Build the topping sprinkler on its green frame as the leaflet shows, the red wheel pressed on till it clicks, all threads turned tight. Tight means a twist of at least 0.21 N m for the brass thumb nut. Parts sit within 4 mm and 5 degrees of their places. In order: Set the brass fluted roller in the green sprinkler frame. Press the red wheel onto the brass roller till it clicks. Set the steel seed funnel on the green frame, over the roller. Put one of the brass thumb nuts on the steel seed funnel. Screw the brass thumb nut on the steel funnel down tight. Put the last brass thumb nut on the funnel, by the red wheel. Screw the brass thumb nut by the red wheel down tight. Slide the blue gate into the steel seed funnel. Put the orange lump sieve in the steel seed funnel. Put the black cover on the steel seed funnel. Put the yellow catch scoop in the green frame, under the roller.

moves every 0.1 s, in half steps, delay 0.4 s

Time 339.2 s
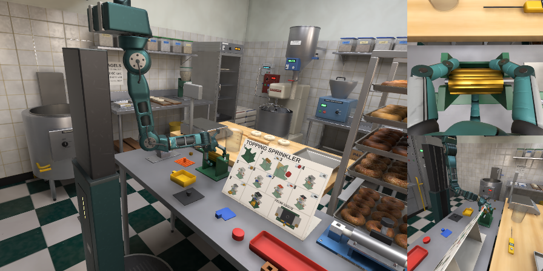C519 R528631557549576543530532410082t500456652i535520651m445532653e443590494

R487454431502502500500i498499500m507496500
R492462418502504498500t500511499i490494500m510494500
R502484406500504496500i491495500m510494500
R510506399500506496500t500505500m510494500
R511526397498508498500t500504500m504497500
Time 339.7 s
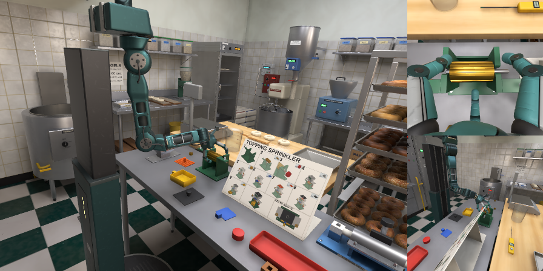C519 R525623547548576543530532410094t500449653i550529653m450529653e438591492

R513540395498508500500t500504500i496497500m504498500
R513550395498508500500i496497500
R511556397498508502500i499499500
R512560403500508504500t500511497i487493497m514492496
R516556417502508502500t500501500i498499500m501500500
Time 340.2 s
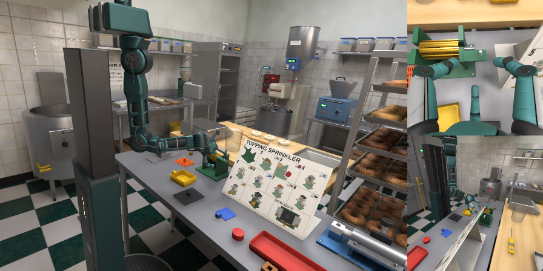C519 R527625520553575541526532409073t500457653i541524653m462522653e435591490

R521550437t500498500
R526542461500504502500
R531532487500506502500
R532522509
R531514521498504500500
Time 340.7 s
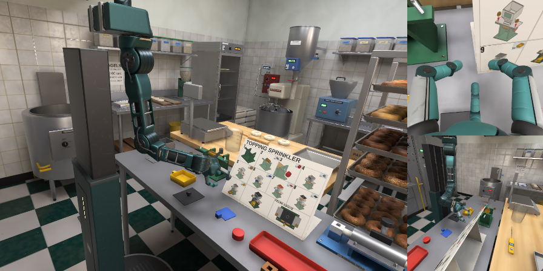C519 R531640496554574539520533408062t500461652i535520652m467519652e444590485

R531508523498506500500
R527504521500506500500
R525500519500506500500
R527500517500508500500
R527500517500508500500
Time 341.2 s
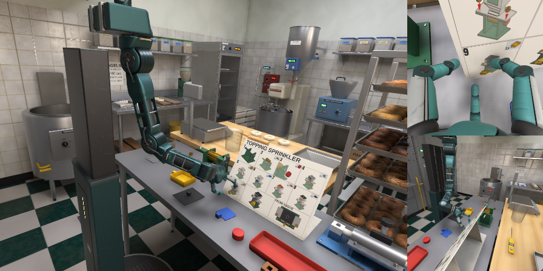C519 R539646497556575536515533407067t500458652i536521652m464521653e451588483

R525500517500506500500
R525500517500506500500t500500501
R523500515500506500500
R517500513500504500500
R512500509500502500500t500501500
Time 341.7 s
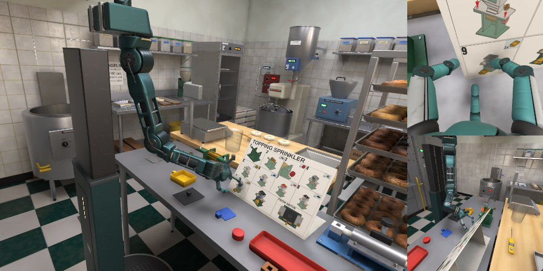C519 R546646502558575532509533406067t500457652i536521652m464521653e454588485

R508500506500502500500
hold
hold
hold
R490496496
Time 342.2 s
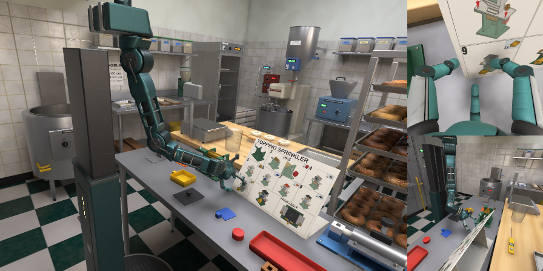C519 R550646505559575530506533406068t500457653i536521652m464521653e457587485

R480488491500500498500
R469482479498502496500
R464478464494504496500t500499500i501501500m499501500
R467480443488510497500
R475484425480514497500
R486494409474518495500
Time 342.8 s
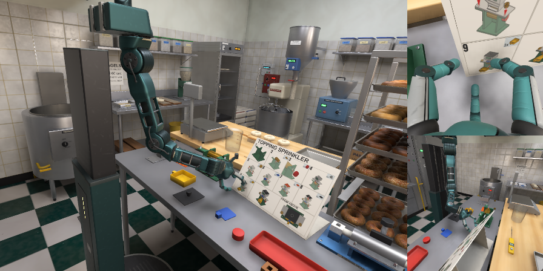C519 R548644504560575530506533406067t500458653i537521653m464521653e452589486

R497500396468524495500
R501502392464526496500
R501500388462526496500
R499494388462524494500
R497490390462524494500
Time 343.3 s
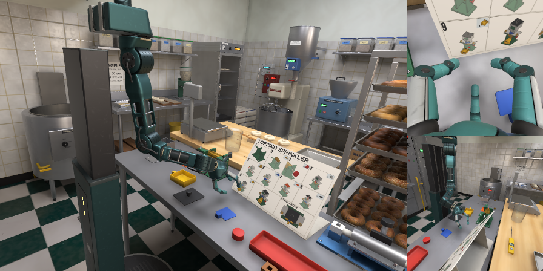C519 R541640483565575509495516401069t500457653i537522653m463521653e442590487

R495494390462526496500
R495498392462526496500
R498502402466524498500
R498508416470520497500
R499510436478514499500
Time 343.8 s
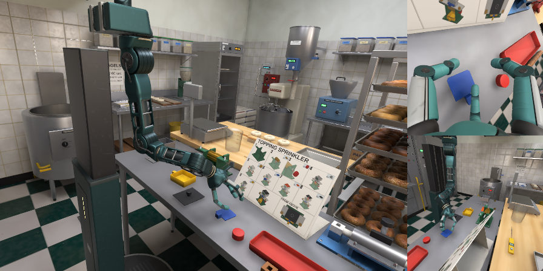C519 R541639455566569472474486404069t500457653i537522653m463521653e441590486

R498512458486510501500
R499506480492506500500
R500502494
hold
hold
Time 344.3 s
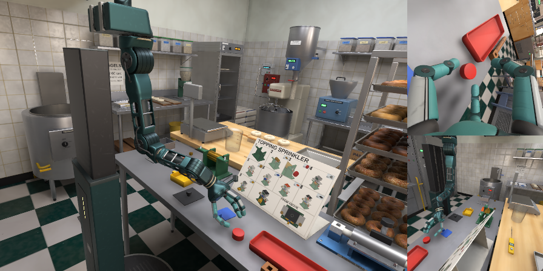C519 R540640429560555442456461419069t500457653i537522653m463521653e443590484

R504508498
R508518492
R513530487
R515538485
R513534487
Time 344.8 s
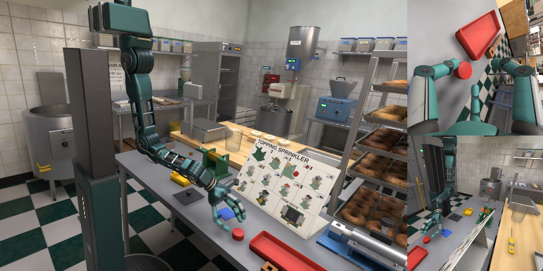C519 R540641426558553438454458422069t500457653i537522653m463521653e444590483

R510524492
R504512496500498500500
hold
R498500500500500500500
Rt500503500i497499500m503498500
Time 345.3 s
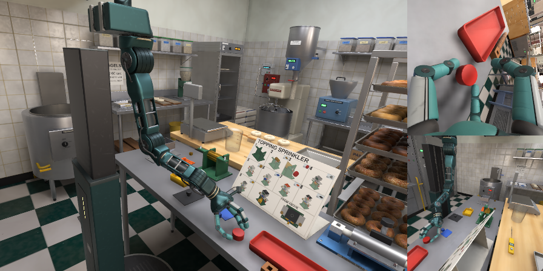C519 R543649423558553438454458422069t500457653i537522653m463521653e450588479

Rt500506500i496497500m505497500
hold
Rt500506500i496497500m505497500
Rt500506500i495497500m505497500
Rt500506500m505497500
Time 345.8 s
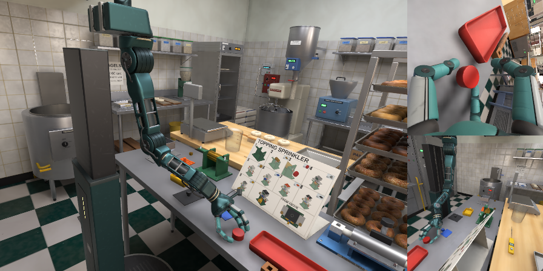C519 R543650423558553438455458421067t500458653i537521653m464521653e451588479

Rt500506500i495497500m505497500
Rt500500499i495497500m500500499
Rm500500499
Ri495497500
Ri495497500
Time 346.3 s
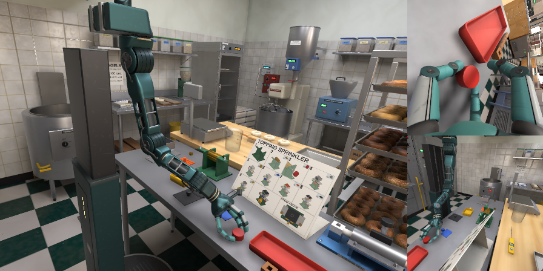C519 R543650423558553438455458421053t500466653i531518653m470517653e451588479

hold
Ri495497500
Ri495497500
hold
Ri495497500
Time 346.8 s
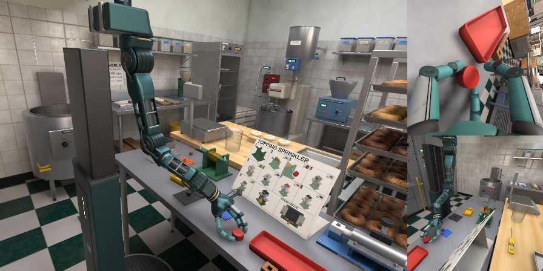C519 R543650423558553438455458421048t500466652i524514653m469518652e451588479

Ri495497500
Ri495497500
Ri495497500
Ri495497500
Ri495497500
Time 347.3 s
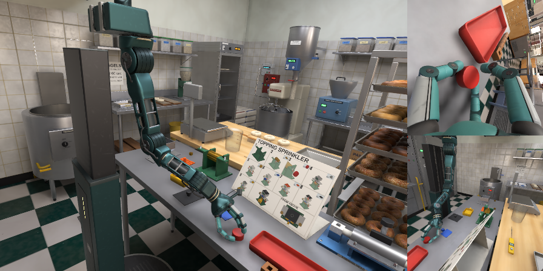C519 R543650423558553438455458421043t500466652i518510653m469518652e451588479

Ri495497499
Ri495497499
Ri495497500
Rt500505499i494496496m507496498
Rt500518494i480489485m523487491
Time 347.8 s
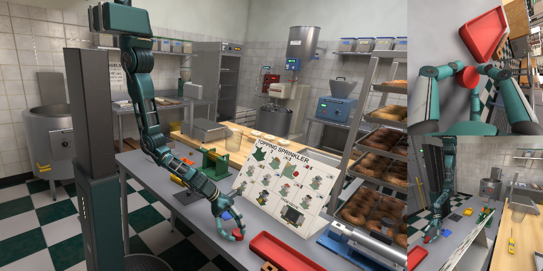C519 R543650423558553438455458421038t500466652i510506653m469518652e451588479

Rt500524491i475486478m529483486
Ri478488482m526485487
Rt500523491m526485487
hold
hold
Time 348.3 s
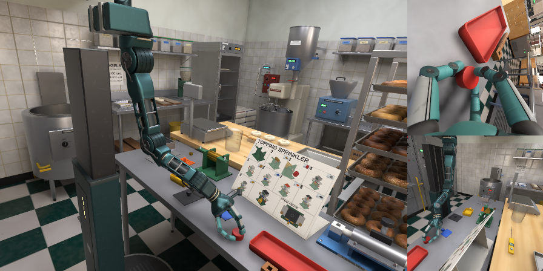C519 R543650423558553438455458421028t500468652i503502650m473516651e451588479

R500492504i480488484m526484487
R502480508504498500500
R507470522510496502500
R508470540518494501500
R511476566528490503500t500523490i481488484m526484487
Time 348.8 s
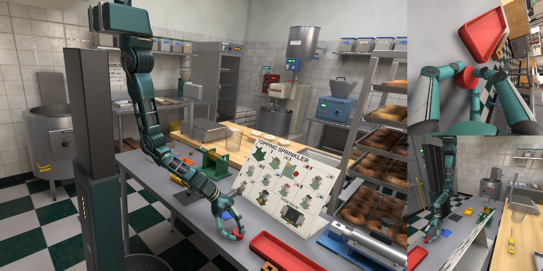C519 R543650423558553438455458421027t500468652i502501650m473516651e451588479

R514480587536486504500m525484487
R515484603542484504500t500525489i480487483m527482485
R515488611544482506500t500528487i477485479m531480482
R511488616546480506500t500530485i474484475m534478479
R509484616546480506500t500532484i473483473m535478477
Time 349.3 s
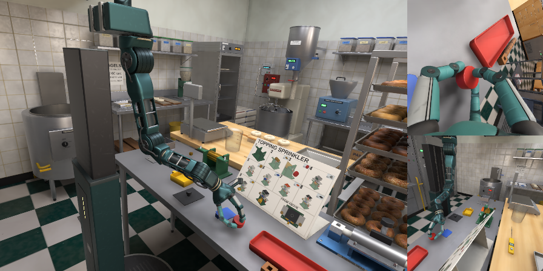C519 R546643437561566455462475411027t500468652i502501650m473516651e449589481

R507480616546480510500i473483474m535477477
R503476614549480512500i473483474m535477477
R499474614549478514500i474483474m535477477
R495472612551476516500i474483475m535477477
R491468611551476518500i474483475m535477477
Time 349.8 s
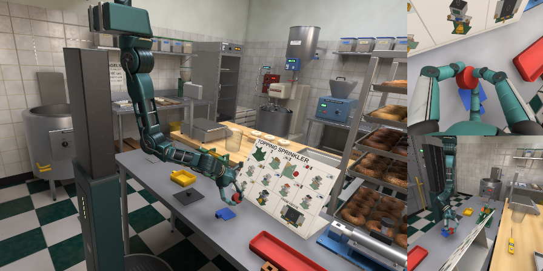C519 R548640467561579493477509403026t500469651i502501650m473516651e450589482

R489466607549476518500i474483475m535477477
R486470599545478518500i474483475m535477477
R488476587541480518500i474483475m535477477
R493490568533484515500t500529486i477485479m532478480
R500504552523488511500t500526488i480486483m529479483
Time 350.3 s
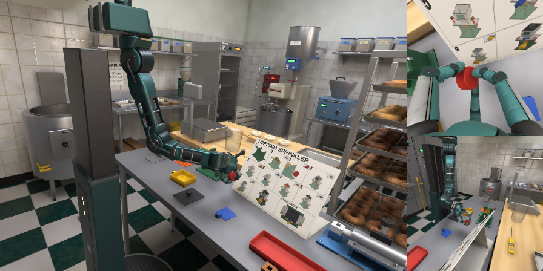C519 R546631502543578546493553415026t500469651i502501650m473516651e458586482

R506520536512492505500t500523491i484489487m525481487
R509530526t500523490i484489487m525481486
R509530520502500500500i484488487m525481486
R507524520i484488487m525481486
R505516520i484488487m525481486
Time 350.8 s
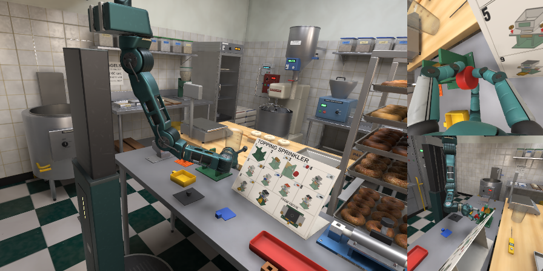C519 R544629519526568569496572431026t500469651i502501650m473516651e466584482

R501510522i484488487m525481486
R501502524i484488487m524481486
R501498524i484488487m524480486
R501496522i485488487m524480486
R503496518i485488488m524480486
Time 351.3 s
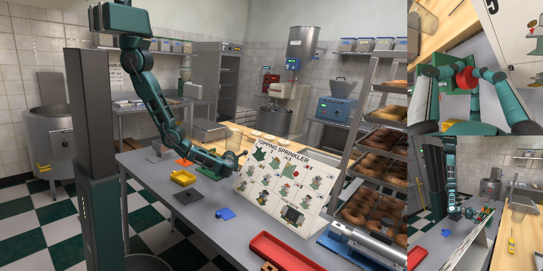C519 R546636525526567570496573432026t500469652i502501650m473516651e472581483

R505496512i485489488m524480486
R504496508i485489488m524480486
Rt500524490i485489488m524480486
Ri485489488m524480486
Ri485489488m524480486
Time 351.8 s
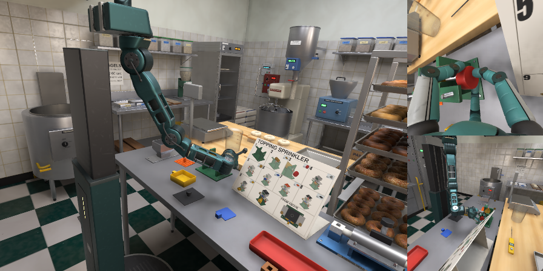C519 R547635531526567570496573432026t500469652i502501650m473516651e472581486

Ri486489489m524480486
Ri486489489m524480486
R500498500502498502500i486489489m524480486
R502498502504498504500t500524489i486489489m524479486
R500498504506498506500i486489489m524479486
R496500508506498506500i486489489m524479486
R492500510504498504500i486489489m524479486
R489500513i487489489m524479485
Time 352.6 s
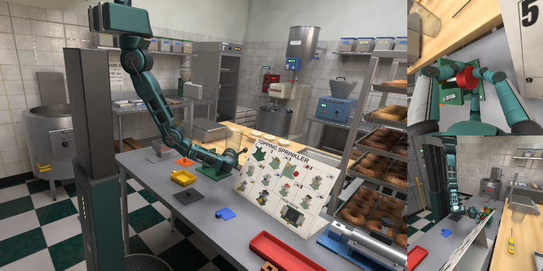C519 R547635532525566571496574433026t500469652i502501650m473516651e474580486

R487500515i487489490m524479486
R487500515i487489490m524479486
R489498513t500525489i487489490m524479486
R490498510i487489490m524479486
R492500508i487489490m524479486
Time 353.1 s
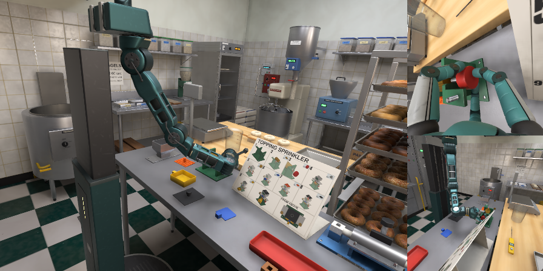C519 R546635534522564573494576435026t500469651i502501650m473516651e473581487

R494500506t500528487i484487487m528477483
Rt500531484i480485482m531475479
Rt500533482i477484479m534474476
R500500500i477484479m534474476
R504500496i478484480m534474476
